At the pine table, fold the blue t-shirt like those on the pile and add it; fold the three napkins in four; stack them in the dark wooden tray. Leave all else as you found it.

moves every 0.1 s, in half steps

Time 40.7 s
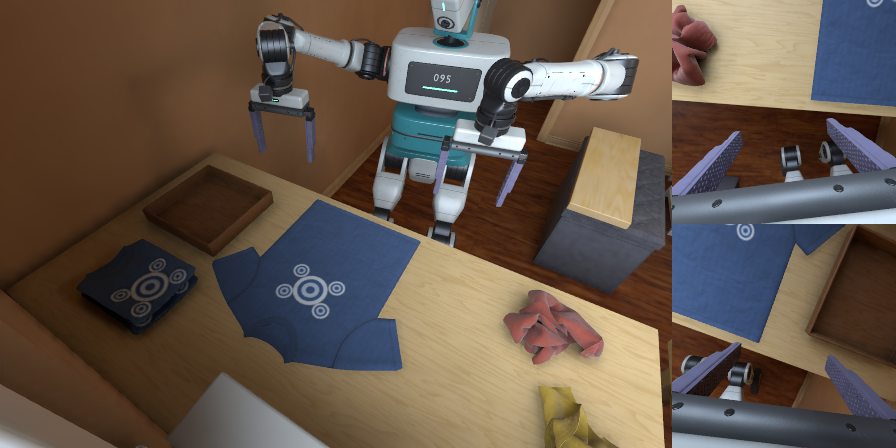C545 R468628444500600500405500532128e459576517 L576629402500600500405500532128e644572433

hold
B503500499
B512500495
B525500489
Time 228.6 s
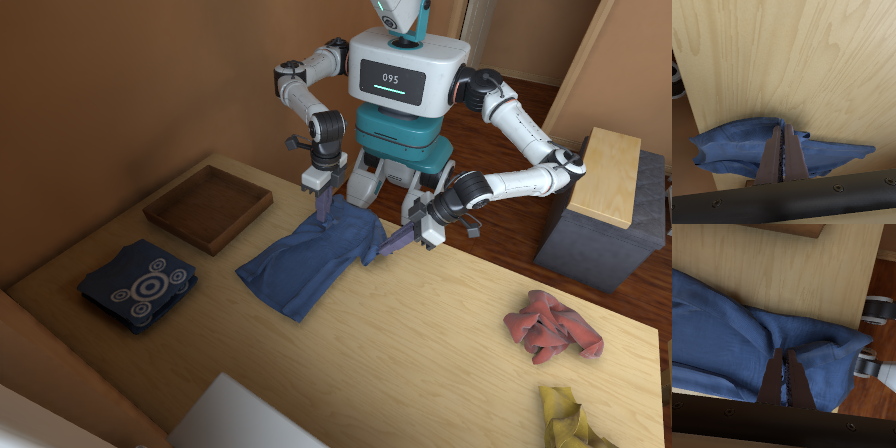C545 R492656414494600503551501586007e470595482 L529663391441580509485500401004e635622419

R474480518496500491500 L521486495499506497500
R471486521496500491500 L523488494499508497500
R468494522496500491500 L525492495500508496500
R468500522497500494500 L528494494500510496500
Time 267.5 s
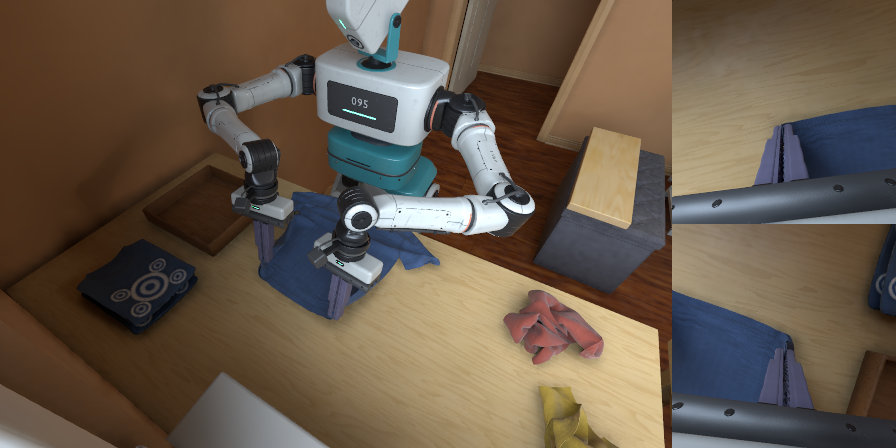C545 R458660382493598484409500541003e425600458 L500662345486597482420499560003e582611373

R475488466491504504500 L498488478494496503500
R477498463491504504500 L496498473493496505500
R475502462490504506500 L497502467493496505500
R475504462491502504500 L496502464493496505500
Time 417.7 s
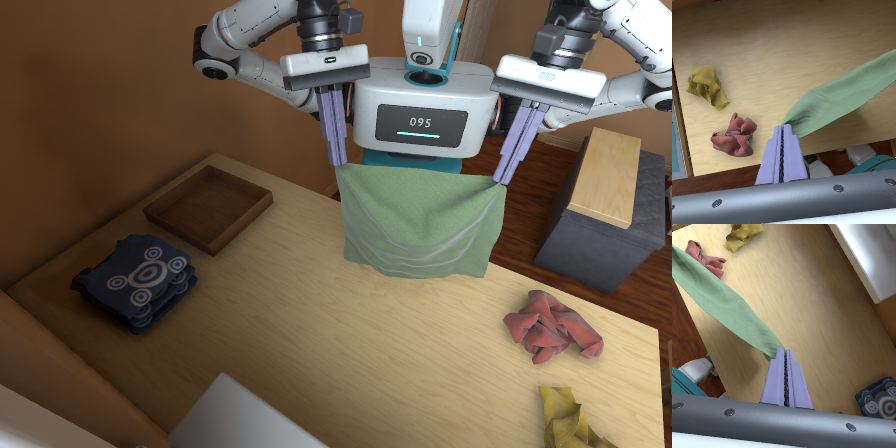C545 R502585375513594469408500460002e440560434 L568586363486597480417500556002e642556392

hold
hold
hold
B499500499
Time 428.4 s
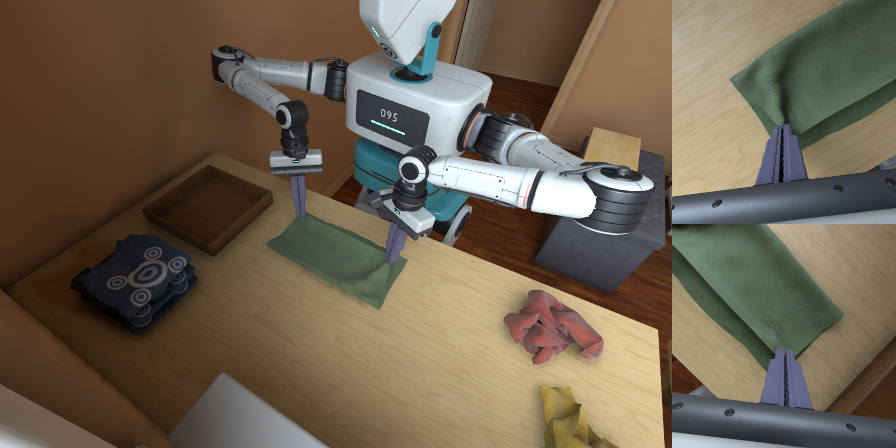C545 R477663423502597475400500491002e426590496 L534663383491599494445500584002e603583347

R514528521 L516528522
R511522517 L512524516501500498500
R510516512 L508516511
R507512508 L507510508
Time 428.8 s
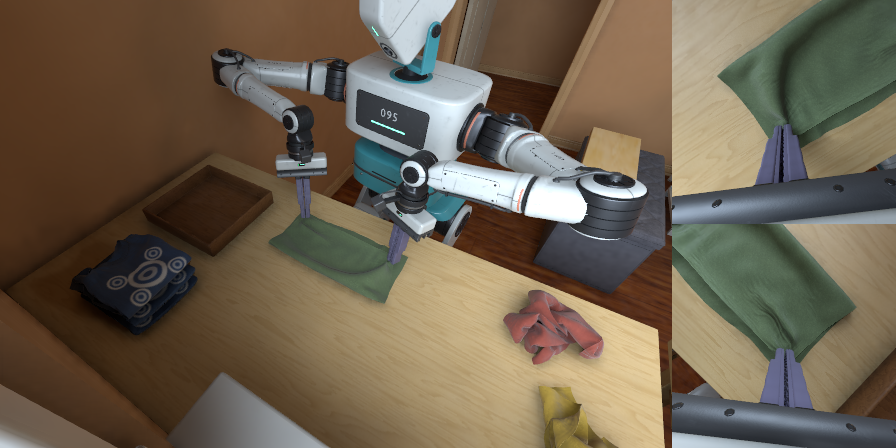C545 R479667427502597475400500491002e426592497 L537667387492599494445500584002e601585347

L504506505
hold
hold
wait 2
R500502504 L504500502502500496500
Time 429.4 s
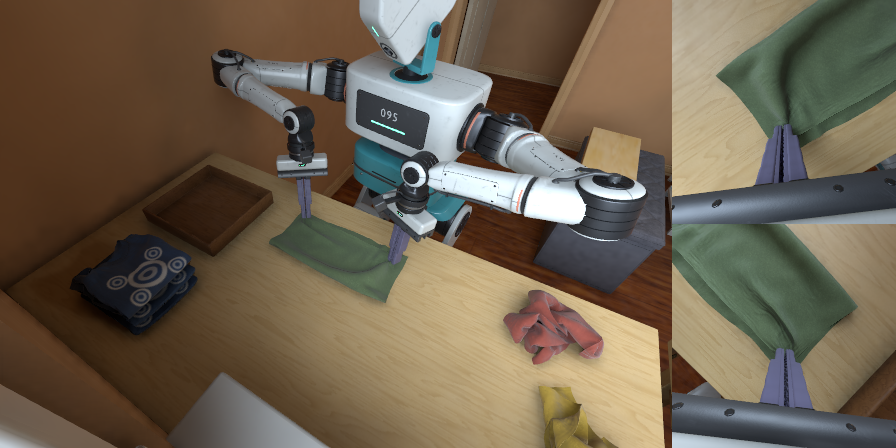C545 R480668427502597476400500491002e426592497 L537668387492599494445500584002e601585347

R502502508 L509502505503500495500
R503502511 L510502507
R503502511 L511502506501500498500
R502502510502500501500 L509502505
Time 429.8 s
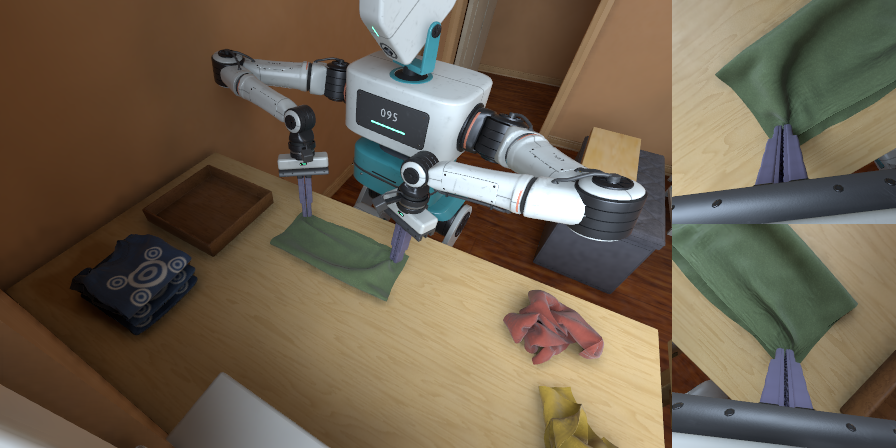C545 R480668429502597475400500491002e426593498 L539668389494600496445500584002e601586347

R500502509 L507504504
hold
hold
R499500502
L503500499
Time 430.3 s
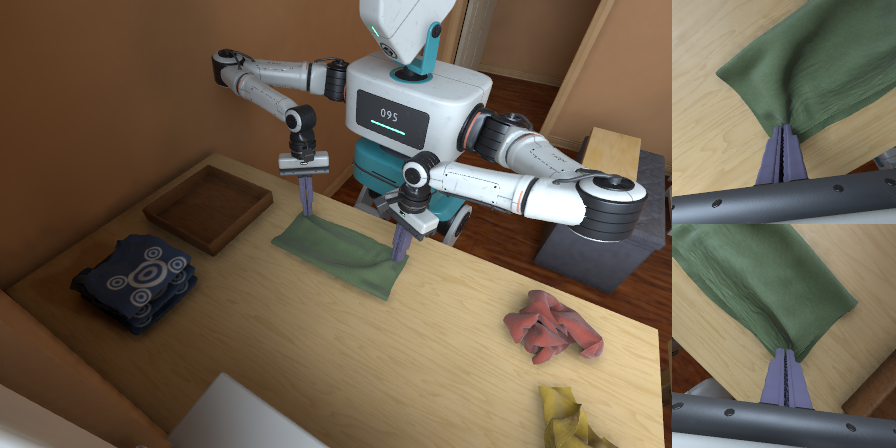C545 R480668430502597476400500491002e426593498 L540669389494600496445500583002e602586347

R499500502500500500516 L503500499500500500516
hold
hold
hold
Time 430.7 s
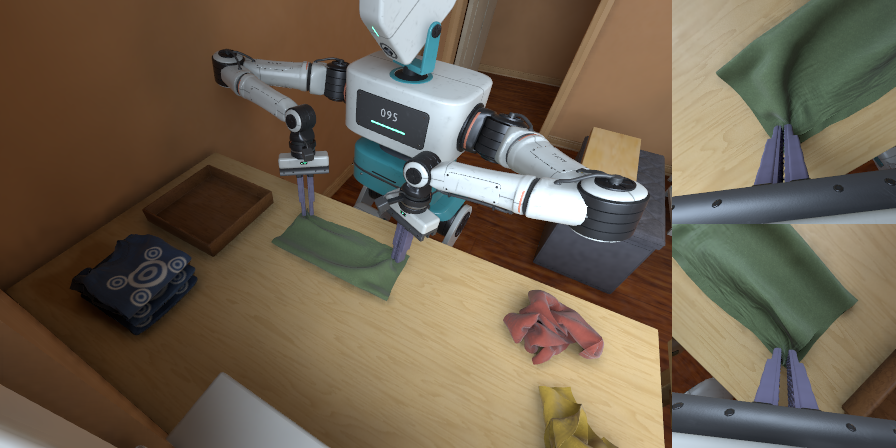C545 R480668430502597476400500491018e426593499 L540669389494600496445500583014e602586347

hold
hold
R500500500500500500514 L499500502500500500514
hold
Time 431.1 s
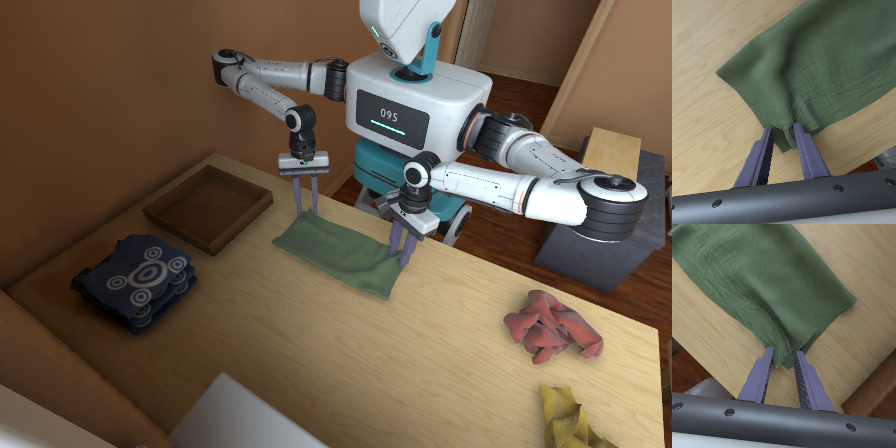C545 R480668430502597476400500491032e426593499 L540669389494600496445500583032e602586347

R499498502 L502498501
R501492503 L504492500
R501486503 L503486499
R499476502 L503476499
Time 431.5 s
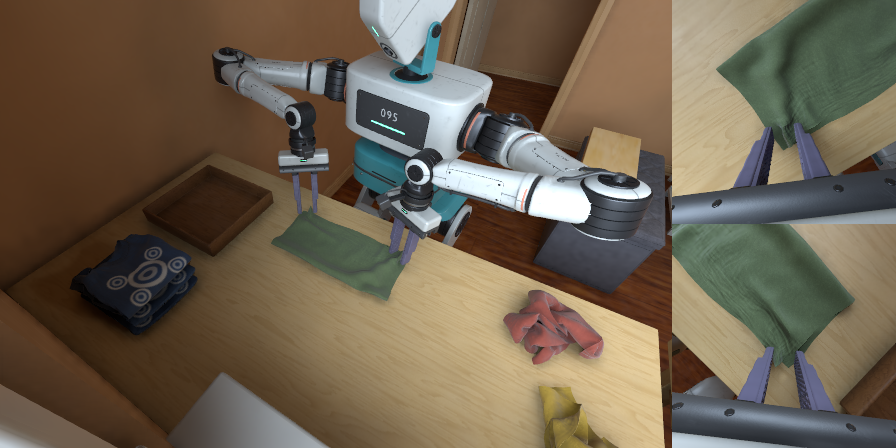C545 R480666431502597476400500491032e426592500 L540666389494600496445500583032e603585347

R497468501500500500503 L501468498500500500503
R498460499 L498460499
R501454494 L493454496e502474510
R503460490 L491460495e500474509
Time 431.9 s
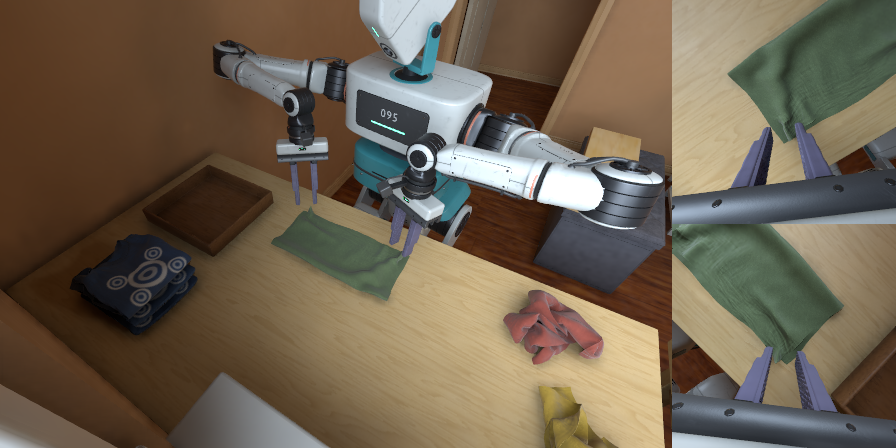C545 R480657430502597476400500491035e426588501 L540657389494600496445500583035e605581348

R503470490 L488470496
R501484494 L492484498
R501496498
hold
hold
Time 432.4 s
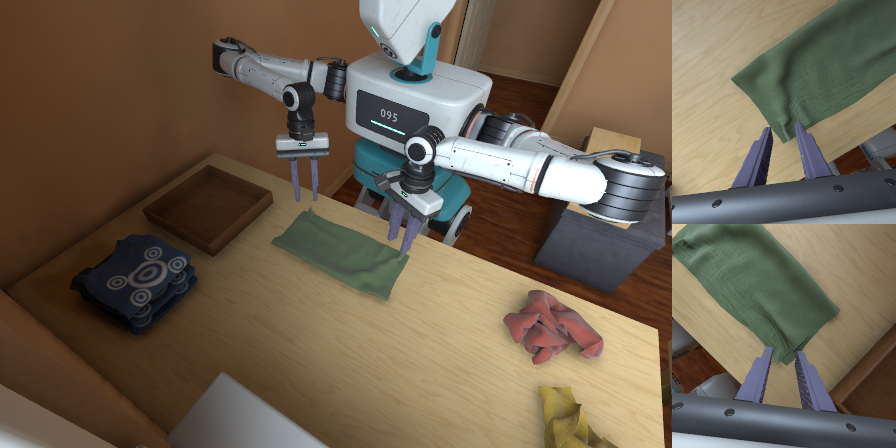C545 R481654429502597476400500491035e427586499 L538654388494600496445500583035e604579349

hold
hold
R505498496500504500500 L492498498501498498500
R514496491502508501500e502484474 L480496494501494498503
R525494484502514501500e509472453 L465492488501490498500
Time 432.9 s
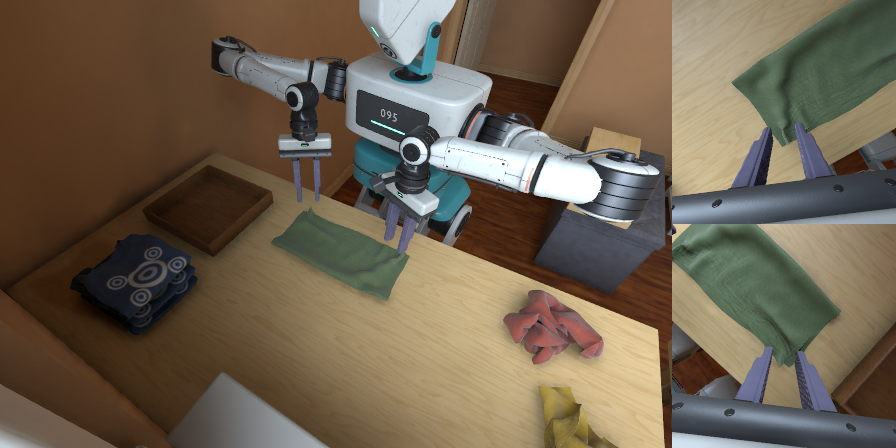C545 R482654428501597476400500494035e427585497 L536654388495600496443500582035e602578349

R534492479503520499504 L453492486501486498504
R537494477503522499500 L447492485500484500500
R537496477501522498506 L446494487500484500500
R538496475500524500500 L447496490503484499500
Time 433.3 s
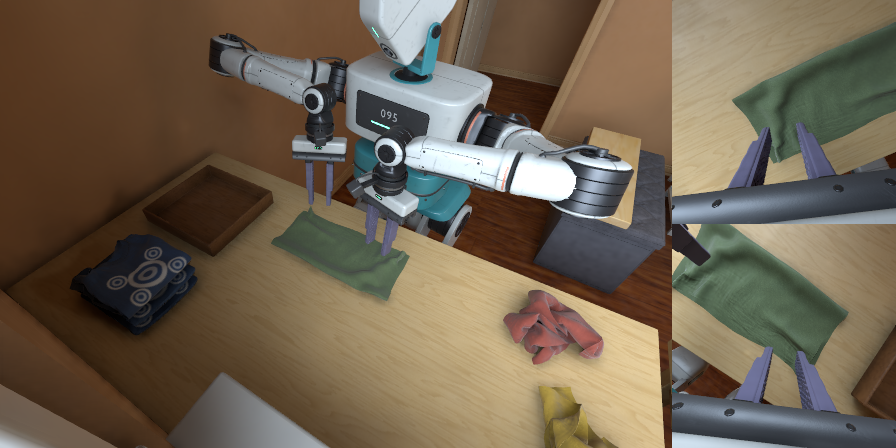C545 R491652423497598478401500513041e431579482 L524652384497600497433500574039e592577349

R538496475500524500509 L445498493503484499505
R538498475501524498500 L445498493500484500500
R536500474503524499500 L446500496500484500500
R536502474501524498500 L445504500502486501500e452492513
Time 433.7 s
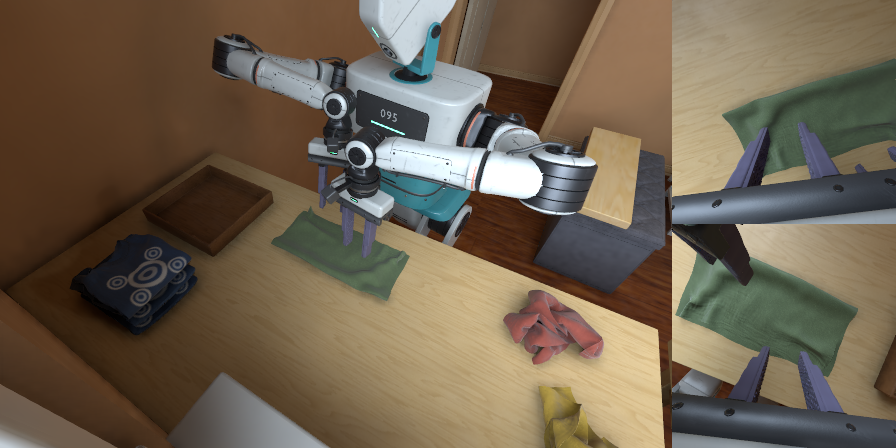C545 R500652417493598480405499531044e438575468 L511652383498600498424500565044e581576350

R536506474500520500500 L446508503503488499500e450496514
R534514475500518500500 L445512505501490498500
R533520477498518499500 L450520505500490500500
R530524478498518499500 L452526506502490501500
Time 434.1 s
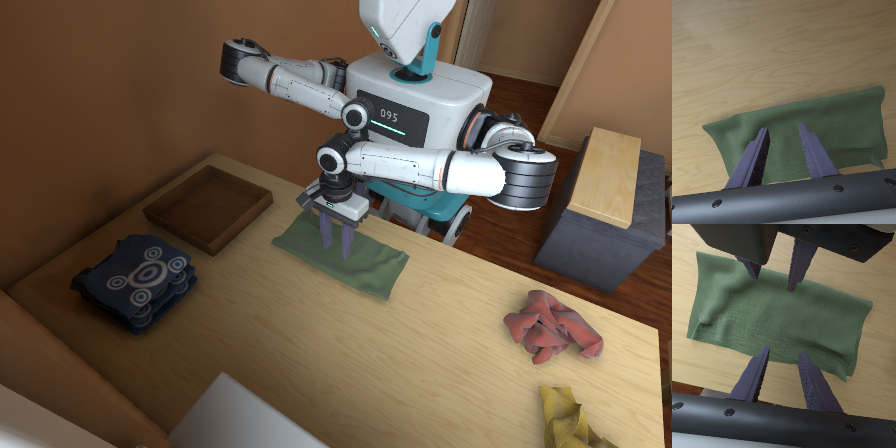C545 R507655412490598481411500545044e446573456 L500655384500600499419501559044e569577353

R526530477500518500500e531504460 L458532507503490499500
R516540486500514500500e524510468 L473544504502490501500
R506548492498510499500e510520478 L488550501502494501500
R502546496e503522486 L497546501500498500500
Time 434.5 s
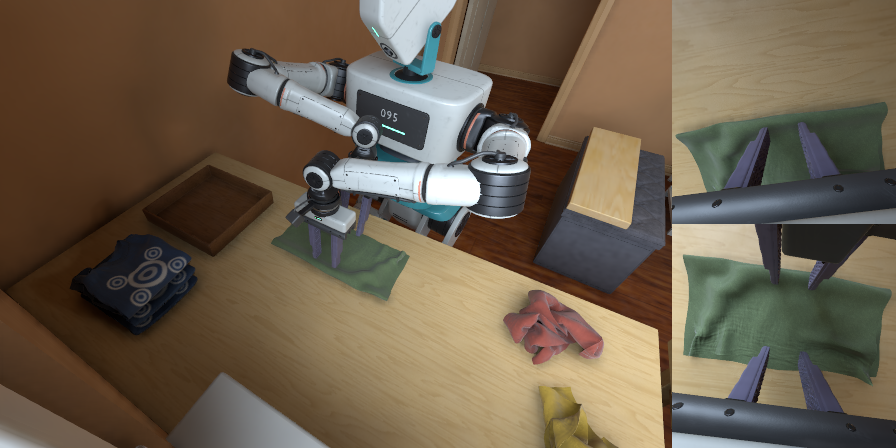C545 R510665409488598483416500554044e451576448 L495665384501600500416500554044e562582354

R500538500 L497538501
R499528502 L500528500
R500518500 L500518500
hold
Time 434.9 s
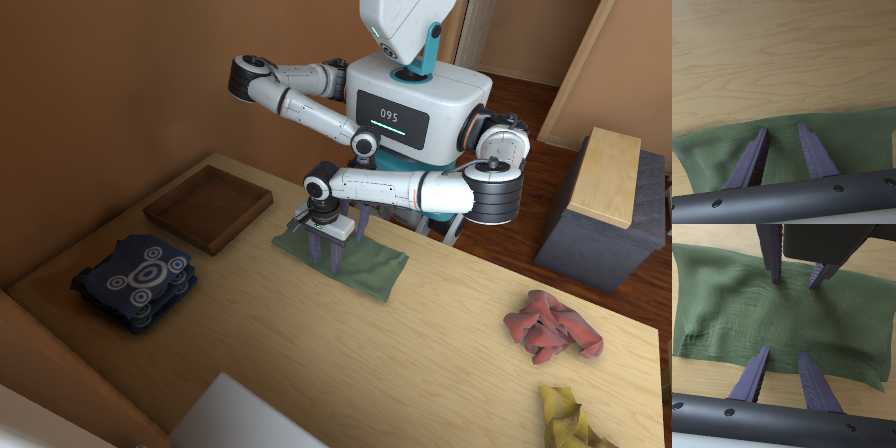C545 R510669409489598482416500554044e451579447 L494670384500600500416500554044e561585354

R500506500 L502504501
hold
hold
R500506500501500498490 L500504500500500500490
hold
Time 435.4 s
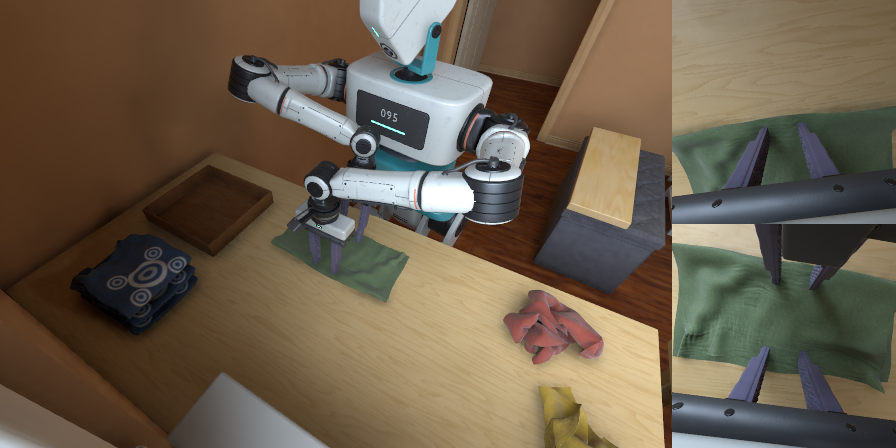C545 R510669409489598482416500554044e451579447 L494670384500600499416500554044e561585354

hold
hold
hold
hold
R500506500500500500490 L503504499501500498490
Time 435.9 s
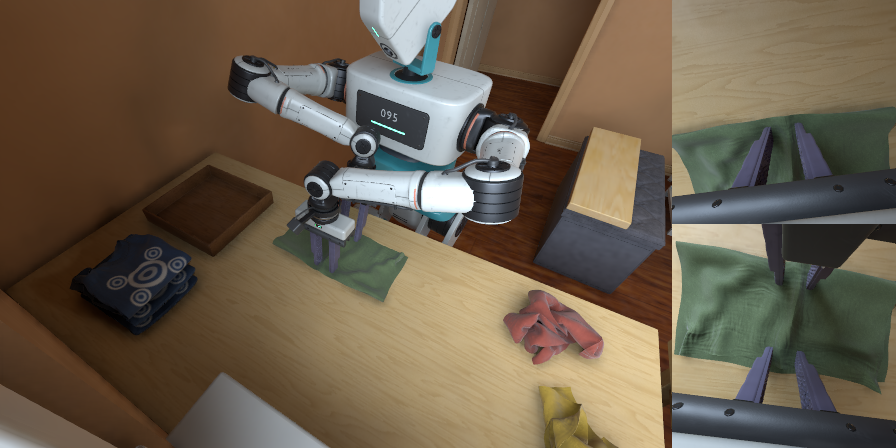C545 R510669409489598482416500554034e451579447 L494670384500600499416500554034e561585354

R500506500500500500490 L503504499501500498490
hold
hold
R500506500500500500492 L501504498500500500492
hold
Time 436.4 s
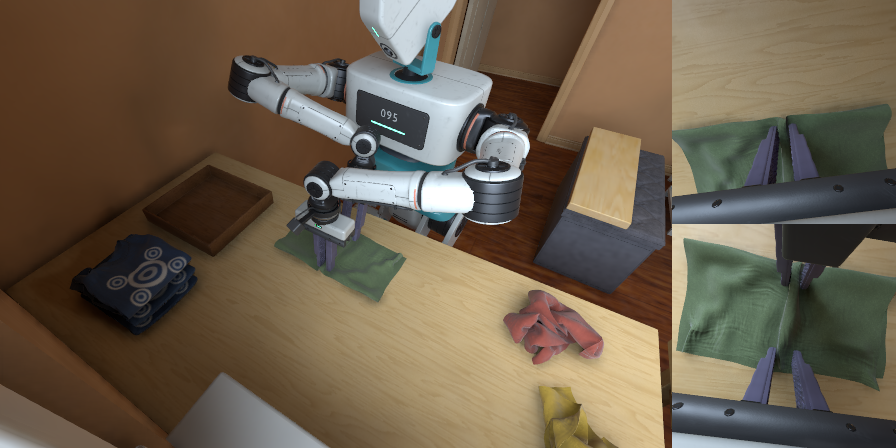C545 R510669409489598482416500554025e451579447 L494670384500600500416500554017e561585354

R500506500502500501492
hold
hold
hold
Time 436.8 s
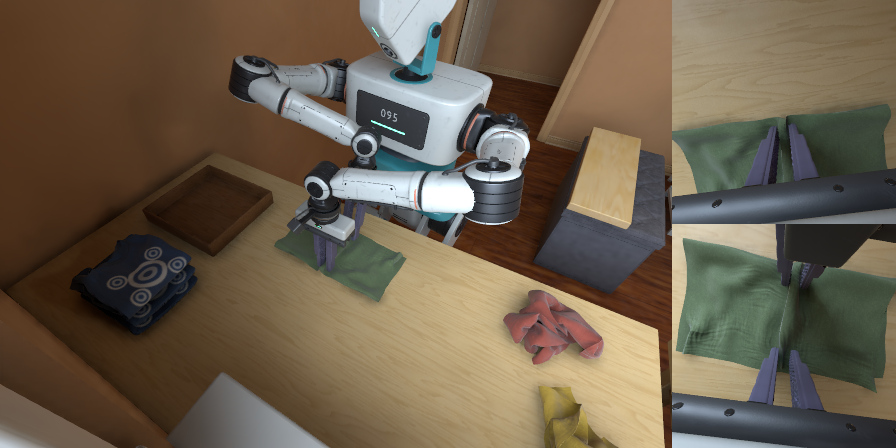C545 R510669409488598483416500554017e452579447 L495670384500600500416500554017e561585354

R500506500500500500491 L501504498500500500492
R500506500500500500491 L500504500500500500492
R499506502500498500495 L500504500501498498492
hold
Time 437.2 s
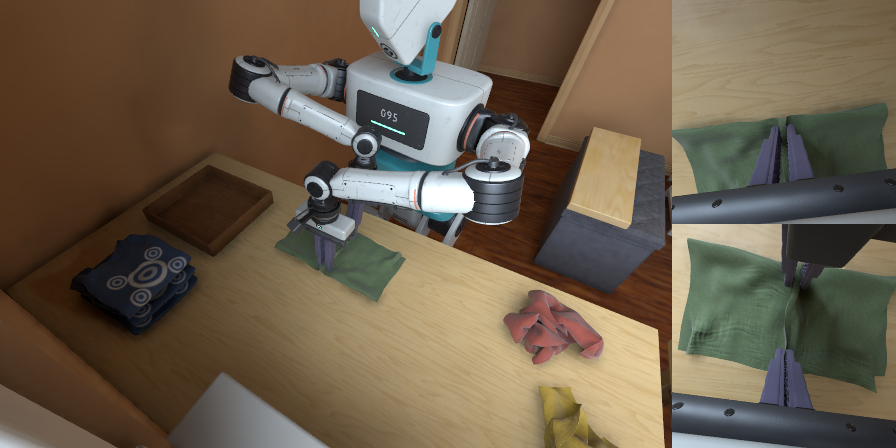C545 R510669409489598482415500553002e452579447 L494670384500600500416500554011e561585354

L503504499500500500495
L503504499500500500495
hold
L501504498
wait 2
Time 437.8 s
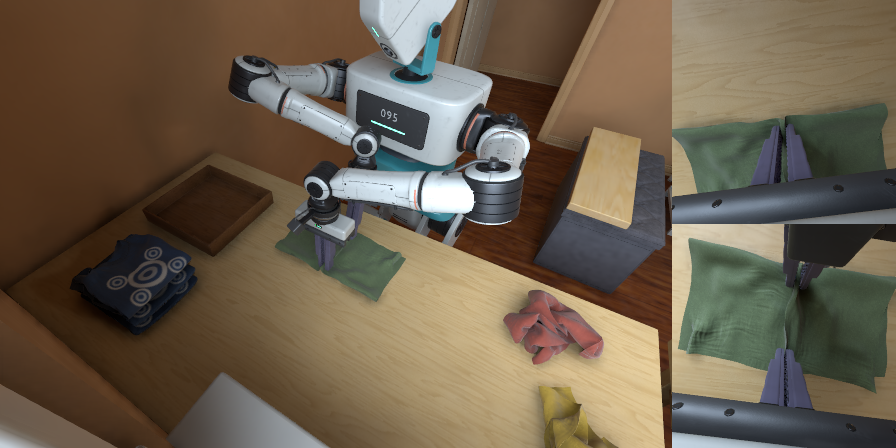C545 R510669409489598482415500553002e452579447 L494670385500600500415500553009e561585354

R497500501 L501498498
R497492501 L501490498
R497478501 L499476497499500502500
R500466500 L499466497
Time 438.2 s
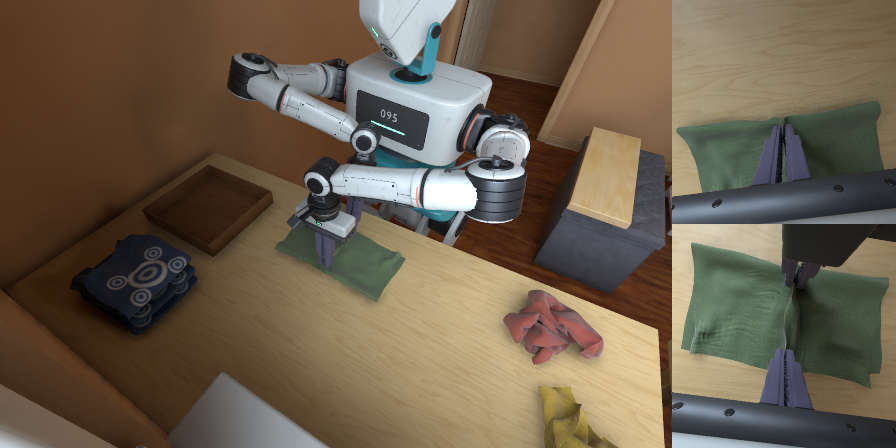C545 R510666409489598482415500553002e451578448 L495667384499600500415500553006e562584354

R500464500 L499464497497500501500
R498466499500502500500 L499464497
R498464499 L498464499497500501500
R500464500499500502500 L499464497
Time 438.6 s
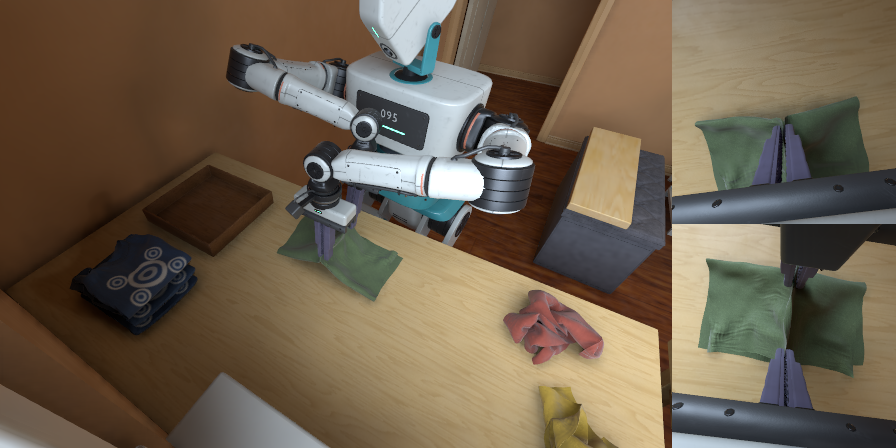C545 R510658409488598482416500554002e451574450 L494659384499600498415500553006e563580355

R500470500 L499468497
R501476498 L498474499499500502500e504482505
R500484500 L498482499e504482505
R500490500 L499490497e501492503
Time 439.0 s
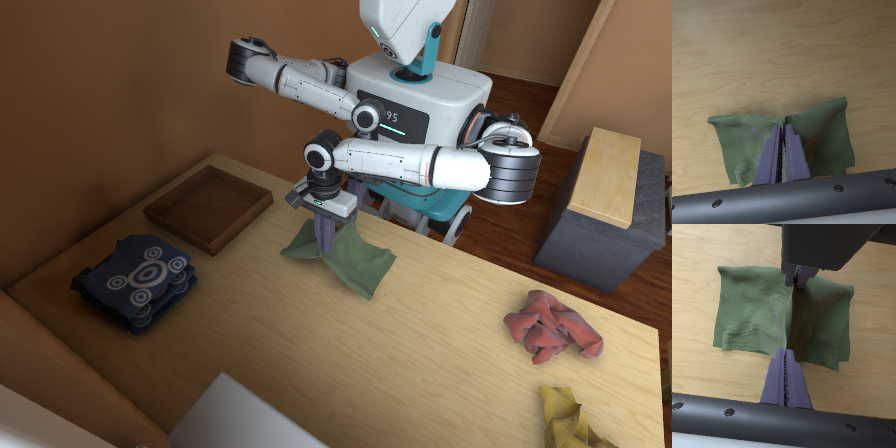C545 R510653408488597481416500554002e451571451 L494654384498600497415500553006e564576356

R500494500 L499496497
L500498500
hold
hold
hold
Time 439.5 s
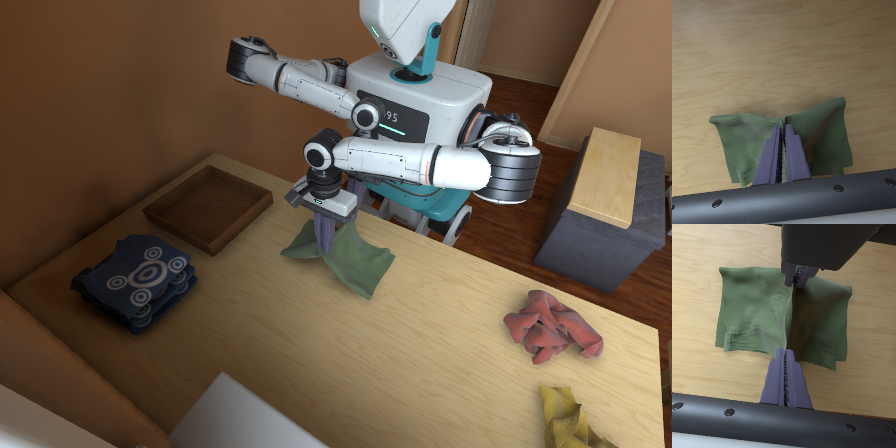C545 R510652408488597481416500554002e451571452 L494653384498600497415500553006e564576356

R496506503 L497506501
R493512505 L493512505
R486518509 L487518507
R481524510 L484524509
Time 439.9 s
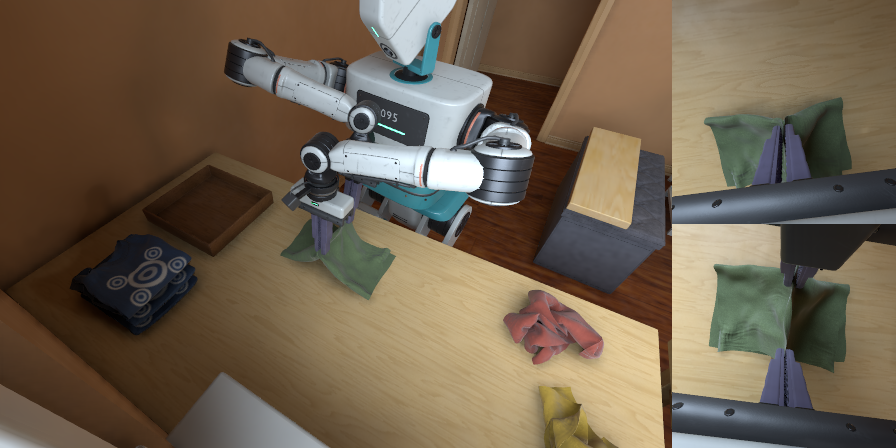C545 R507655410488597481416500554002e450572452 L492656385498600497415500553006e562577356

R480528512 L484528509
R480528512 L485528510
R481528510 L485528510
R484530509 L486530509
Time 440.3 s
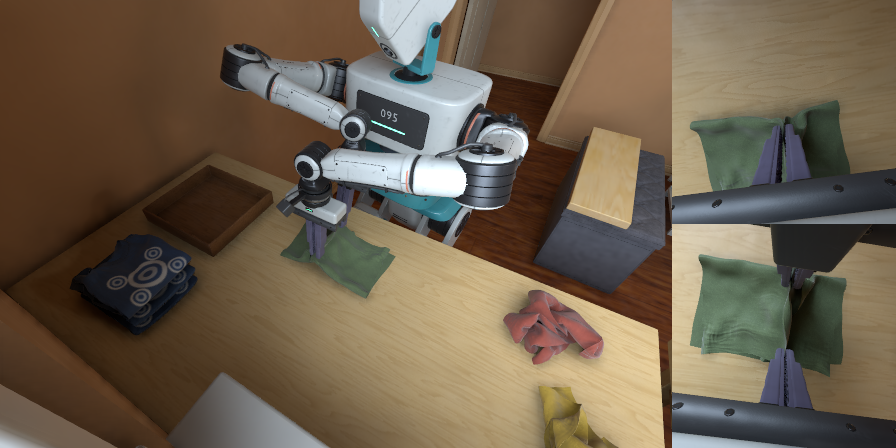C545 R503662412488598482416500554002e446576455 L489662387498600497415500553006e557580357

R486526509 L489526508
R489520508e492504507 L492520507
R493514505 L495516504
R496510503 L496512503
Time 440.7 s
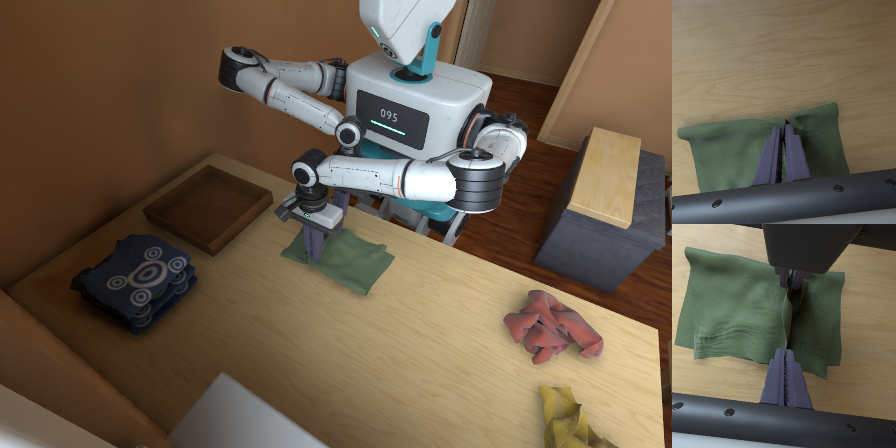C545 R501666413488597481416500554002e444578456 L487667388498600497416500553006e555583358

R497506501
hold
hold
hold
R500500500498500499518 L500498500500500500514
